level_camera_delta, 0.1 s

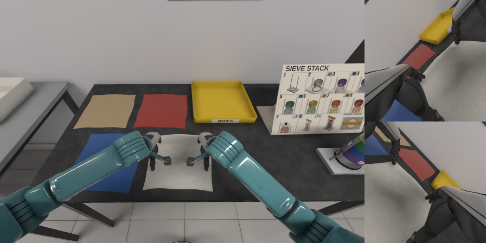R 82 530 309, 0 100 -1, -8 1 100, 96, tips 15 -13 123, 22 106 124, 3 107 126. L -102 527 308, 0 100 -1, -6 -1 -100, 96, tips 15 12 123, 22 -105 124, 4 -106 125. Base. Head 0 48. Camera 1352, 0 74 67, 100 0 0

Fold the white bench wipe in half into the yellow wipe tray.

R500502500500500500500t501500500i500500500m501500500 L500502500t499500500i500500500m500500500 B500500500
